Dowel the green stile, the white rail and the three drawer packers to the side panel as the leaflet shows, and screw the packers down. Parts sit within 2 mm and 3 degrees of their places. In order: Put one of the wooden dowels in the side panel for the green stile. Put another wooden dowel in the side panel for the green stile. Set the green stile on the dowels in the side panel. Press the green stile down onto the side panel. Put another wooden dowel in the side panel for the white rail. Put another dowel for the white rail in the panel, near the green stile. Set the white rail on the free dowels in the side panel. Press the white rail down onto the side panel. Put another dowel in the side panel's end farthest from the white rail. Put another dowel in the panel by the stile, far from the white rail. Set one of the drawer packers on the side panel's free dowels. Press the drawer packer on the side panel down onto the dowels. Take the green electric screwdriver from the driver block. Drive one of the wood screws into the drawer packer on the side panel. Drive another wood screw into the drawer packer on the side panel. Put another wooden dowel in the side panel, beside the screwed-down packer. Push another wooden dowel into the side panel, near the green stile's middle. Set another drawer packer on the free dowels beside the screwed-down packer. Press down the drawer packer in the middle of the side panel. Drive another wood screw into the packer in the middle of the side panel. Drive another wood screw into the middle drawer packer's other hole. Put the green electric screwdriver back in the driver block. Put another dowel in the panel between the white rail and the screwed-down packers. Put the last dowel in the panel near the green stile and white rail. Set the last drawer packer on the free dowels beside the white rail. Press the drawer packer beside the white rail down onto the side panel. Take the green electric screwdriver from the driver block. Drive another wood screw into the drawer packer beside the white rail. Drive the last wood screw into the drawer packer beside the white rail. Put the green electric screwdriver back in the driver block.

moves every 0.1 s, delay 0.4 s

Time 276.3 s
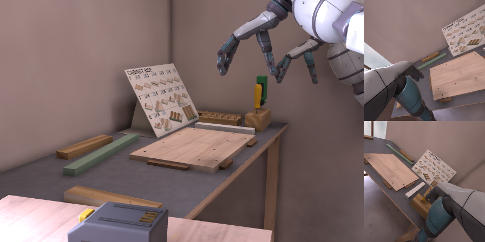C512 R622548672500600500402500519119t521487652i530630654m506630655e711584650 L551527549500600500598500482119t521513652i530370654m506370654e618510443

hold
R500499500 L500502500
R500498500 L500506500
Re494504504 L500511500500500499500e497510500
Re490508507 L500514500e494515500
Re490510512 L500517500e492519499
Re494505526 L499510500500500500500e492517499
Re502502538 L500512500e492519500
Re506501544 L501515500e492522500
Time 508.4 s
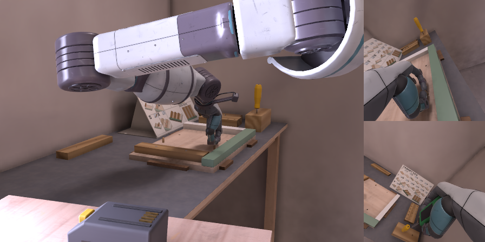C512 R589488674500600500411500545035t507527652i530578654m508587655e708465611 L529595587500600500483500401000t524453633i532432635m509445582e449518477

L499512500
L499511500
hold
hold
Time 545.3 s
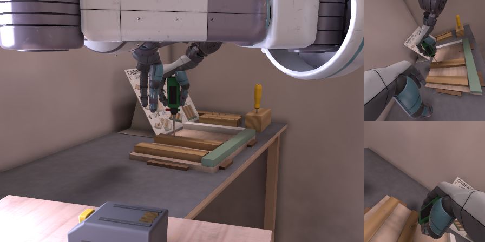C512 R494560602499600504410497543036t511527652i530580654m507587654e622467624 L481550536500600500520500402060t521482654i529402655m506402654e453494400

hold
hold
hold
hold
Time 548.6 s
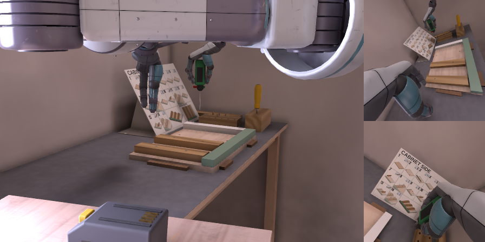C512 R522550691498600505410496544036t510528652i530580654m507587655e648478629 L480550537500600500520500402060t521482654i529402655m506402654e453494400

R501510502e499505500
Re501502500
R500500499501500500500
hold
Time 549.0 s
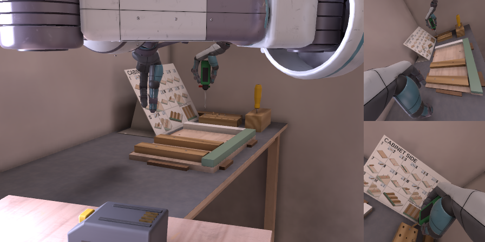C512 R528554710497600504410496544036t509528652i530580654m507587655e643486630 L480551537500600500520500402060t521482654i529402655m506402654e453494400

hold
R499503500
R498507500499500500500
R499507500
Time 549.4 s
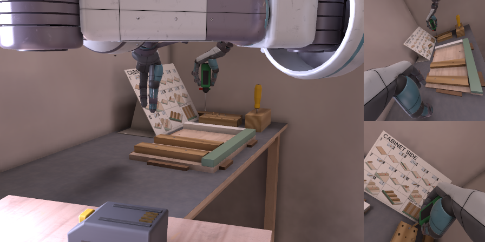C512 R528556711497600506410495544036t508528651i530579654m507587655e643488630 L481551537500600500520500402060t521482654i529402655m506402654e453494400

R499504501
R500504500
R500505499t505533491i500482494
R501506499
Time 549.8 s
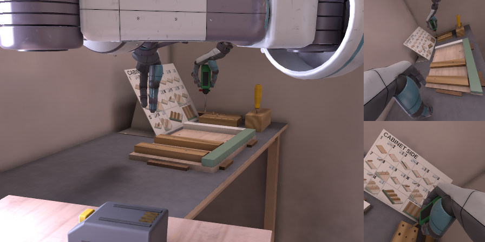C512 R528558711497600505410495544036t508528651i530579654m507587655e642489630 L481550537500600500520500402060t521482654i529402655m506402654e453494400

R501507500e498501501
Re498500501
hold
hold
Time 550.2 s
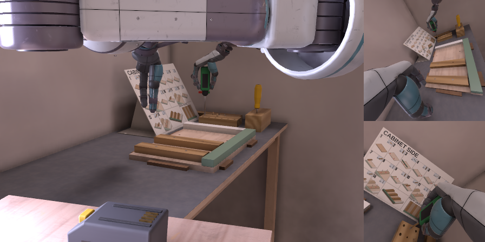C512 R527560711497600505410495544035t508528651i530579654m507588655e642490630 L481550537500600500520500402060t521482654i529402655m506402654e453494400

hold
R501500501
R501494501
R500484501t510532492m500484495
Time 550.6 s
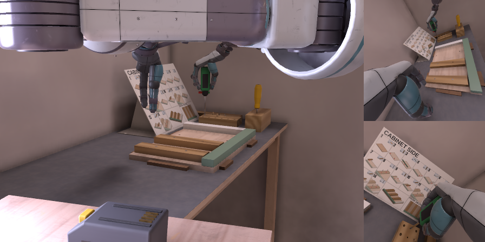C512 R527560711497600505410495544035t506528651i531578654m507588655e641490630 L481551536500600500520500402060t521482654i529402655m506402654e453494400

R500474500
R500469499e501485499
R501473498e499486500
R500482499e499491500
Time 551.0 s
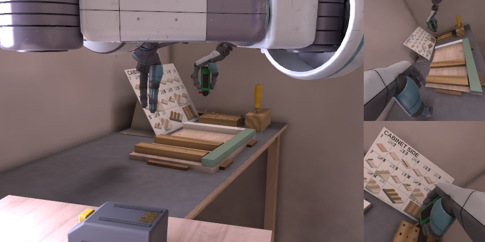C512 R528560711498600505410496544035t506528651i531578654m507588655e642490630 L481551537500600500520500402060t521482654i529402655m506402654e453494400

Re500497500
hold
hold
R500507500
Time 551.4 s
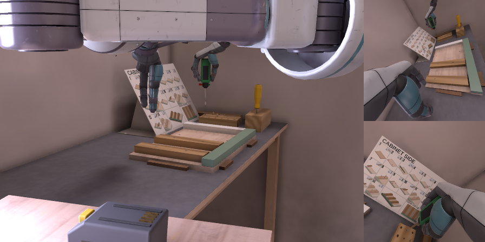C512 R528549711497600505410495544035t507528651i531579654m508588655e642485630 L481550537500600500520500402060t521482654i529402655m506402654e453494400

R501514500499499501500
R501516500
R500510501500500500500
R499506500
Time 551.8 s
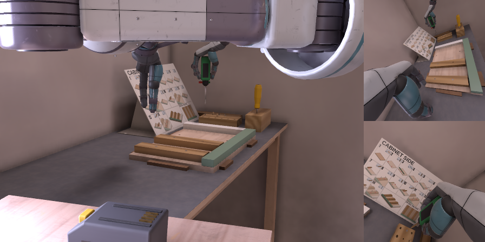C512 R528548711497600505410496544035t507528651i531579654m508588655e643484630 L480551537500600500520500402060t521482654i529402655m506402654e453494400

R500506499e499500500
R500506499t509533492m499484495
R500505499
hold
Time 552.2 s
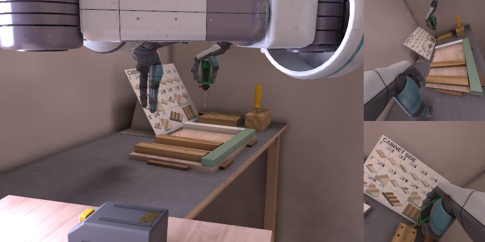C512 R528554712497600504410495544035t507528651i531579654m508588655e642488630 L480551537500600500520500402060t521482654i529402655m506402654e453494400

hold
R500499500
hold
hold
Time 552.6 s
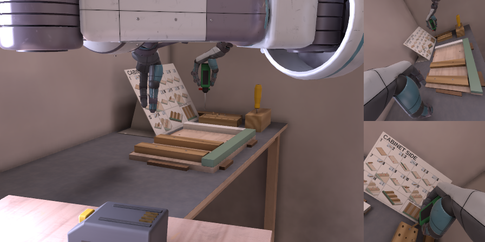C512 R528557711497600504410496544035t508527651i531579654m508588655e642489630 L480550537500600500520500402060t521482654i529402655m506402654e453494400

R500501500
R500504500501500499500
R500505500
R500504500
R500504500
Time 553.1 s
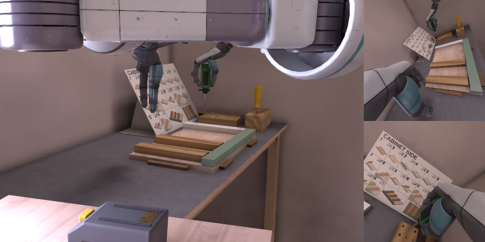C512 R528557711497600504410496544035t508527652i531579654m508587655e642489630 L480551537500600500520500402060t521482654i529402655m506402654e453494400

R500505499
R501506499
R501506500t509534491
hold
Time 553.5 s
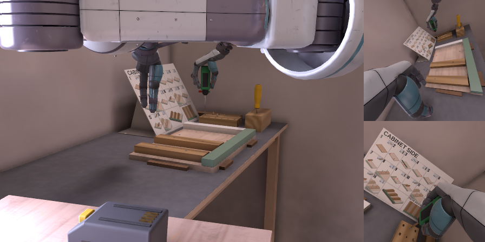C512 R528559711498600505410496544035t508527652i531579654m508587655e641490630 L480551537500600500520500402060t521482654i529402655m506402654e453494400

hold
hold
R500500501
R500493501
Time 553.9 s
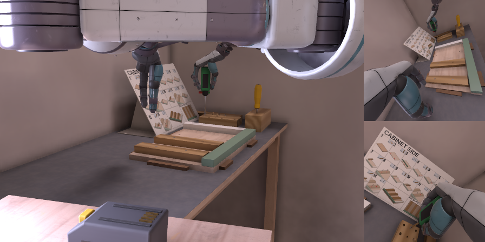C512 R528560711498600505410496544035t508527651i531578654m508587655e641490630 L481550537500600500520500402060t521482654i529402655m506402654e453494400

R500484500e500489500
R500474500e502485499
R500469499e501485499
R500473498e501488499
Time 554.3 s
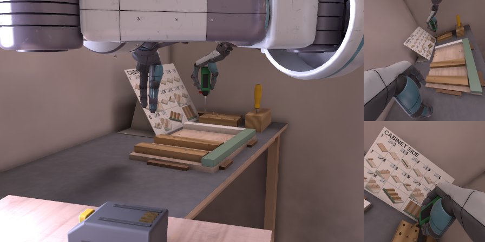C512 R528560711498600505410496544035t508527651i531579654m508587655e641490630 L481551537500600500520500402060t521482654i529402655m506402654e453494400

R500481500e501491499
Re501497499
hold
hold
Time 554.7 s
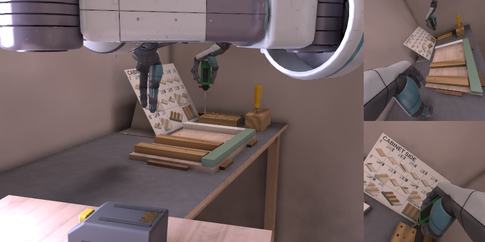C512 R528552711498600505410496544035t508527652i531579654m508587655e642486630 L481551537500600500520500402060t521482654i529402655m506402654e453494401

R499487494
R499478484
R497479463e522477498
R497491443e530475497
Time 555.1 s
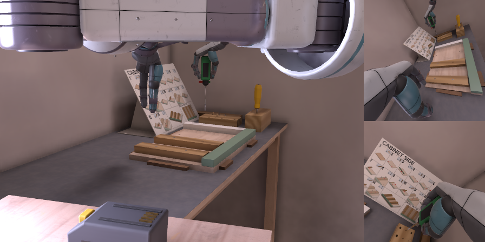C512 R528548711498600505410496544035t508527652i531579654m508587655e642484630 L480551537500600500520500402060t521482654i529402655m506402654e453494400

R496497432e531477496
R496498431499500500500e526478495
R495498431e518479495
R495500431e515482495
